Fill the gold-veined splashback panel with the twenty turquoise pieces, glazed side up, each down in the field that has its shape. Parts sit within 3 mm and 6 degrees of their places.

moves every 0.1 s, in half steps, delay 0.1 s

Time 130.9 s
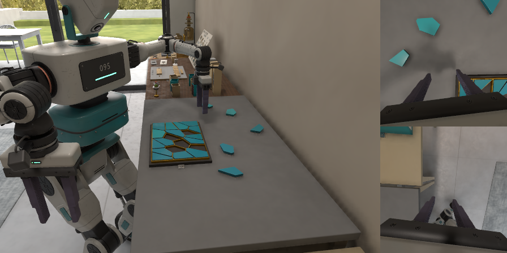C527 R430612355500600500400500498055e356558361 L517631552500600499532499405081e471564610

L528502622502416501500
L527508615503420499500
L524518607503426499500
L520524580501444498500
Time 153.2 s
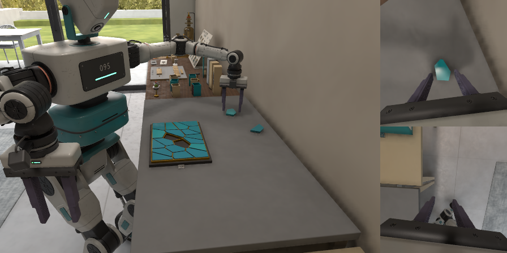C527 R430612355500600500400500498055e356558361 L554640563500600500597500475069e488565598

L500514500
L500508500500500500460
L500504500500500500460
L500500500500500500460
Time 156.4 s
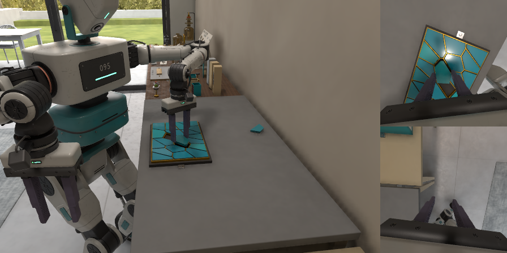C527 R430612355500600500400500498055e356558361 L490635483500600500418500443049e512563555

hold
hold
L503500499500502500500
L505502496500504500500
L503504495
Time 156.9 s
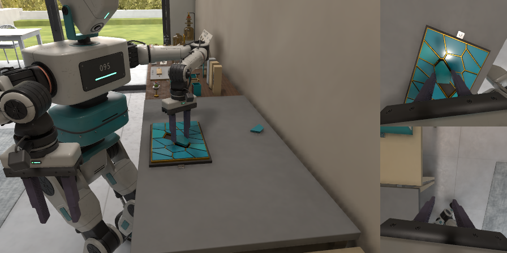C527 R430612355500600500400500498055e356558361 L491635482500600500418500443049e512563554

L502504496500502500500
L501508498
L498512499
L498510499
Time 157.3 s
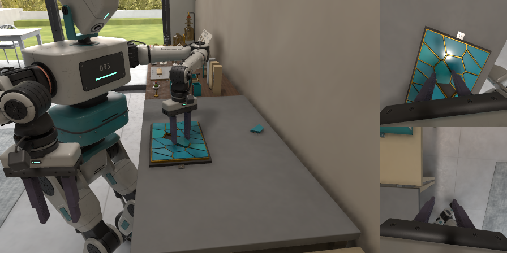C527 R430612355500600500400500498055e356558361 L491637482500600500417500444049e512564554

L500508500498500499510
L500504500498500499508
hold
hold
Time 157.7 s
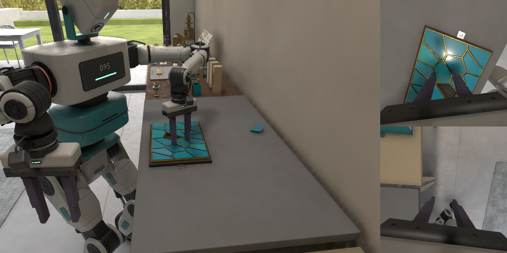C527 R430612355500600500400500498055e356558361 L491638482500600500417500444059e512565554

hold
hold
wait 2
L500486500
L503474499
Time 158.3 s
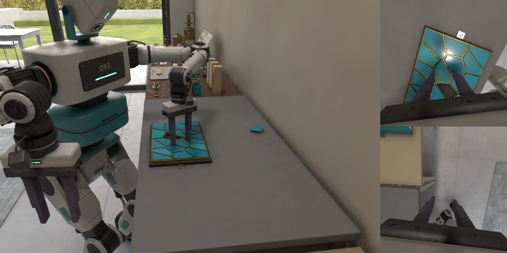C527 R430612355500600500400500498055e356558361 L491638482500600500417500444057e512564554

Re500502500 L519470507500498500500e498478513
L540474518502492501537
L570484529500486500500
L598496541500482500500
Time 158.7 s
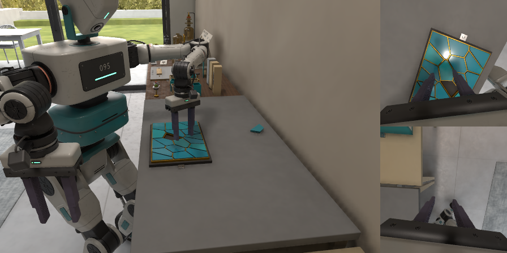C527 R430612355500600500400500498055e356559361 L497631484500600500420500441057e511561560

L614500549500478500500
L619500552500476500500
L621500553501476498500
L621500553501476498500e493498519
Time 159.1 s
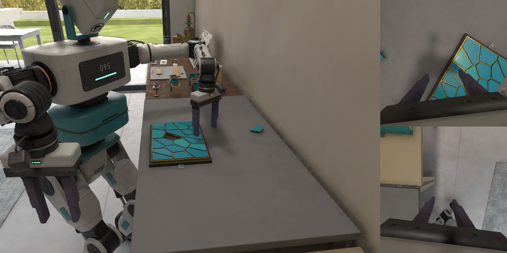C527 R430612355500600500400500498055e356559361 L523631495499600500431499428094e508563570

L624500552501476498500e498496504
L624502552501476498500e505500489
Re499496502 L622500551501476498500e508500479
L622502551501476498500e514500464
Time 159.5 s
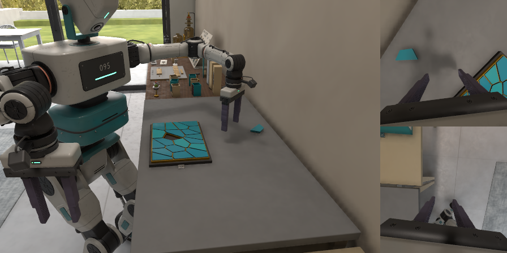C527 R430612355500600500400500498055e356558361 L550631507499600500445499416094e508562568

L618508547502478496500e516506452
L606518543502480496500e517508441
L580526532502484496500
L554528518500490496500
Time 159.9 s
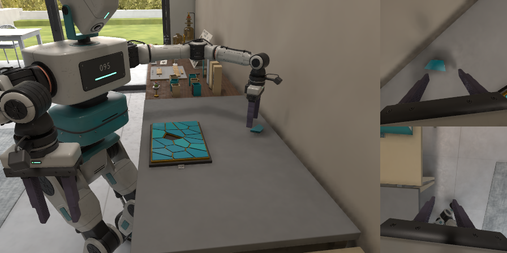C527 R430612355500600500400500498055e356558361 L572633517498600500458499409094e511563559

L528518507
L510506503501498498500
hold
hold
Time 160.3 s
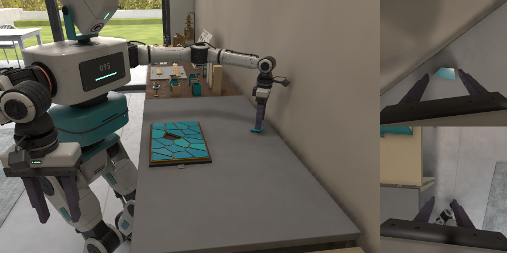C527 R430612355500600500400500498055e356558361 L579637520500600500463500407094e512565553

L499508497
L499518497
L501522498
L501518498
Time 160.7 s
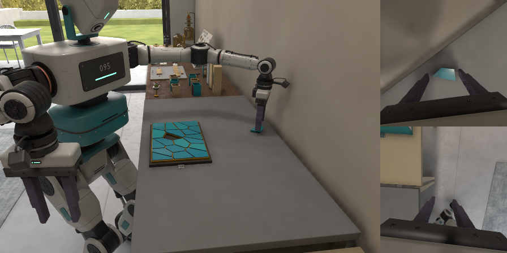C527 R430612355500600500400500498055e356558361 L579640519500600500463500407094e512567553

L501512498
L500508500500500500460
L500504500500500500460
L500502500500500500460
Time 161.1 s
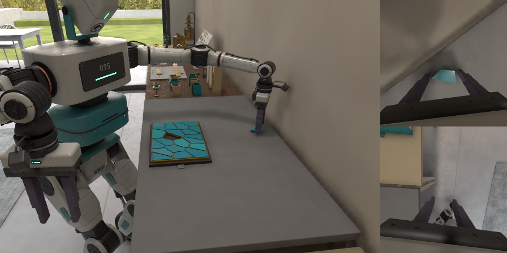C527 R430612355500600500400500498055e356558361 L579642519500600500463500407094e512568552

L500500500500500500460
L500500500500500500490
L500500500500500500490
L500498500500500500490
L500484500
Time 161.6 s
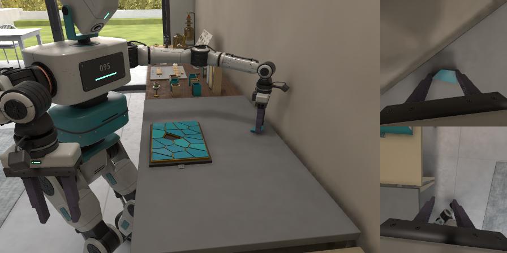C527 R430612355500600500400500498055e356558361 L579642519500600500463500407075e512568552

L496466498500502500500
L482450495500508500500
L463442490500516500500
L433458482500528500500e484476562
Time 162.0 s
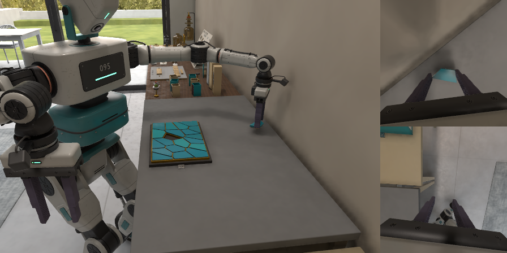C527 R430612355500600500400500498055e356558361 L577634518500600500459500409075e512565555

L409480476499538502500e483486565
L391494471499544502500e481494560
L384500468501548503500e482500549
L382502467501550503500e483500538
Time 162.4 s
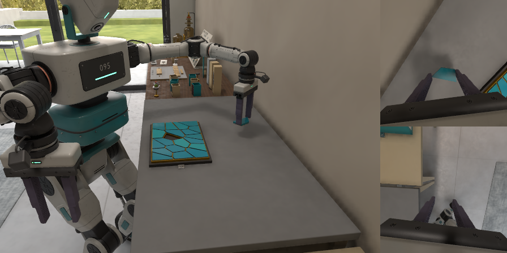C527 R430612355500600500400500498055e356557361 L553630512501600500430501428075e507562572

L384500468498548504500
L381502469500548504500
L382500467501550503500
L382502467501550503500
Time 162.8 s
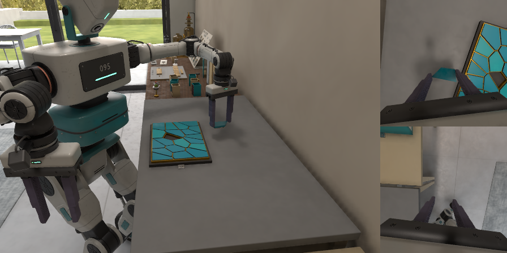C527 R430612355500600500400500498055e356558361 L527630505501600500409501459075e505562577

L382500467501550503500
L383500465499550502500e509492482
L385502466499548502500
L390502469501546503500
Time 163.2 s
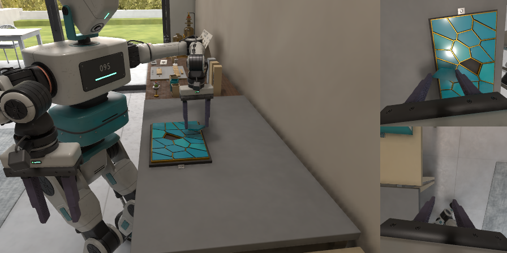C527 R430612355500600500400500498055e356558361 L501630498502600500400502495075e506561573

L398506471501542503500
L421516478500532504500
L449524485498522504500
L477522493499512502500
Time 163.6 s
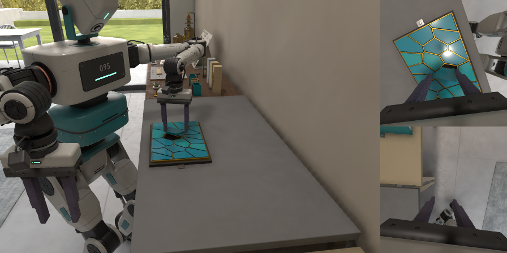C527 R430612355500600500400500498055e356558361 L484633493500600500402500520075e510562564

L495514497
L500506500
L500502500
hold
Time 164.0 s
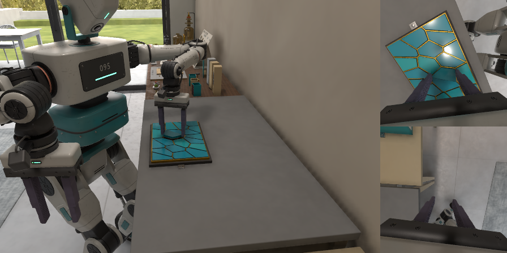C527 R430612355500600500400500498055e356558361 L483635493500600500402500522075e510563563

hold
L501500503
L500502504500498500500
L500504504
L501504503
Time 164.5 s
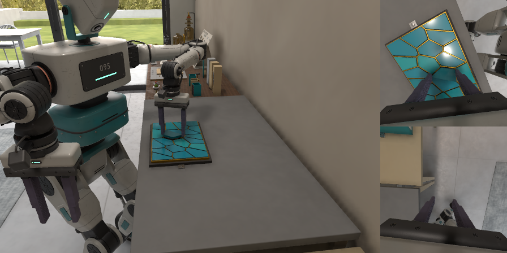C527 R430612355500600500400500498055e356558361 L483635493500600500402500521075e510564564

L502508501
L500510500
L500510500
L500508500500500500510
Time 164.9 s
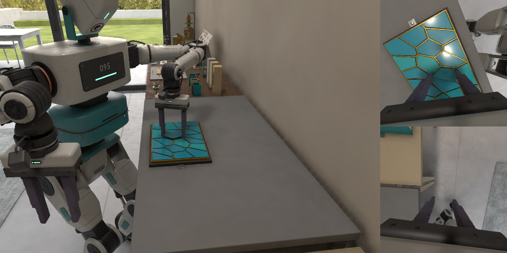C527 R430612355500600500400500498055e356558361 L483637494500600500402500521075e510564564

L500504500500500500508
hold
hold
hold
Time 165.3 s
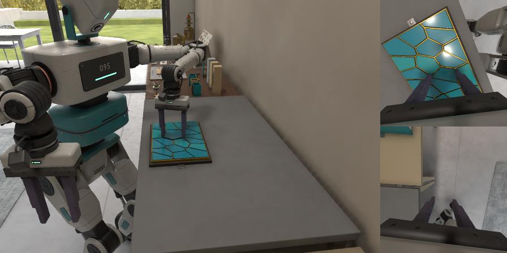C527 R430612355500600500400500498055e356558361 L483638494500600500402500521081e510565564

hold
hold
hold
R500500500500500500540 L500486500
R500500500500500500540 L502468501
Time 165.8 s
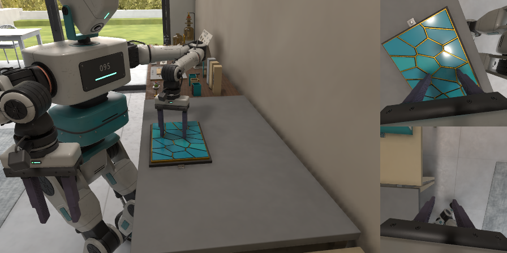C527 R430612355500600500400500498055e356558361 L483637494500600500402500521083e510564564

R500500500500500500540 L508450506
R500500500500500500540 L518438514500500500540
R500500500500500500540 L532432525500500500540e484466541
R500500500500500500539 L545428534500500500540e477468549
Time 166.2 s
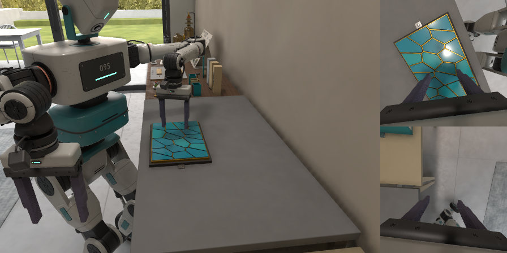C527 R430612355500600500400500498107e356558361 L487624497500600500402500521098e508558569

L550418539500500500530e475472550
L548412538e477476540
L536428530e484480523
L524452519
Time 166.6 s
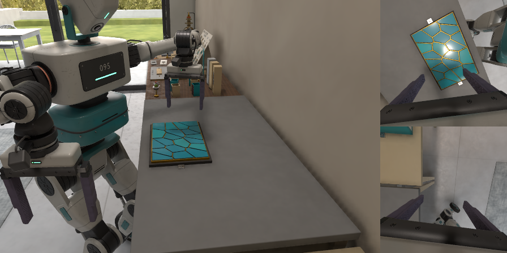C527 R430612355500600500400500498128e356558361 L497607504500600499402500521126e503554578

L513478509
hold
hold
hold
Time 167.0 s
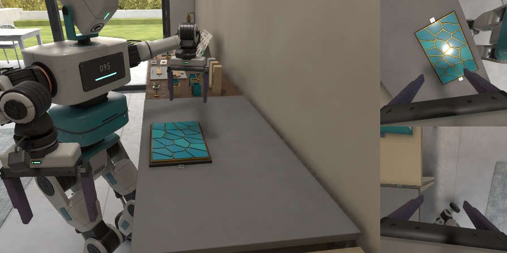C527 R430612355500600500400500498128e356558361 L499603506500600500402500521128e502552579

hold
L500500500
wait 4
R499500502
hold
hold
hold
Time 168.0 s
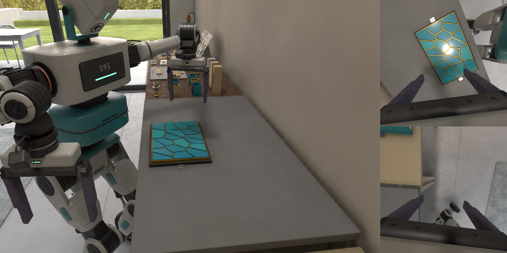C527 R430612355500600500400500498128e356558361 L499603506500600500402500521128e502552579

hold
hold
hold
hold
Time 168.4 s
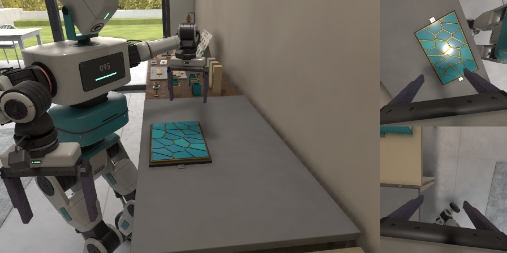C527 R430612355500600500400500498128e356558361 L499603506500600500402500521128e502552579

hold
hold
hold
hold
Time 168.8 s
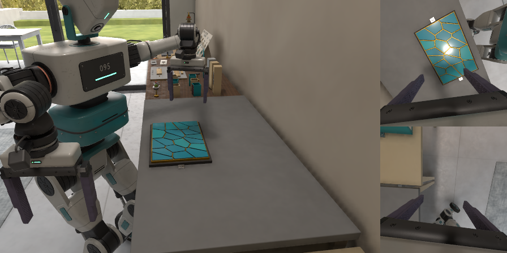C527 R430612355500600500400500498128e356558361 L499603506500600500402500521128e502552579

done
